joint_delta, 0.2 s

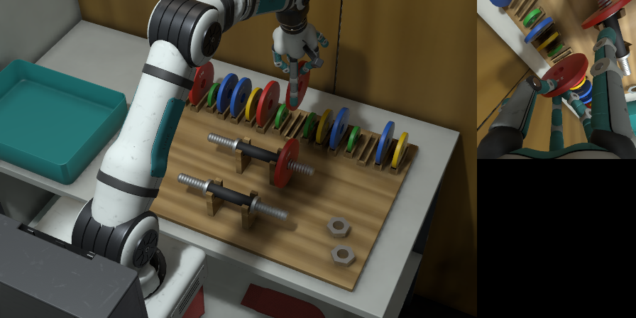R joints 3 39 78 1 51 -94, 747 -36 258, 21 0 -98, 1 100 0, 8, tips 0 -12 146, 95 -31 143, 6 10 146, -6 10 146, -92 -30 144. Torso joints 737. Base. Camera -482 -537 1354, 60 33 -73, 45 -89 -3

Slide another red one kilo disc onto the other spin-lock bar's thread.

R523422595504488475503t500525480i505498496m486480483r513478483l500500500 B500500500
